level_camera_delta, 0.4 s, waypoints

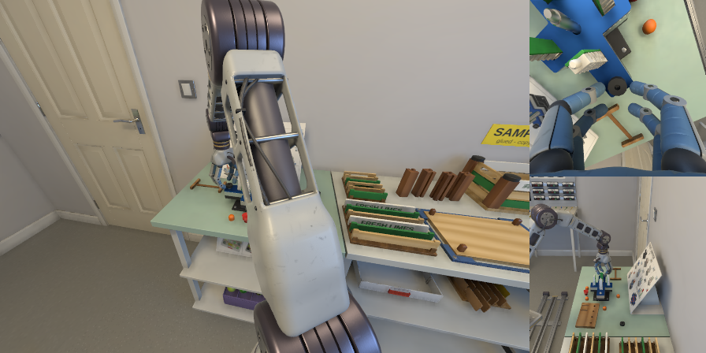R -157 415 653, 0 100 0, -70 0 -71, 34, tips 18 -25 146, 18 25 146, -18 23 146, -18 -24 146. Base. Head -52 31. Camera 511, 0 51 86, 100 0 0

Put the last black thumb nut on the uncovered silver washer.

R516404502500504500499t500500500i500500500m500501500r500500500 B500500500
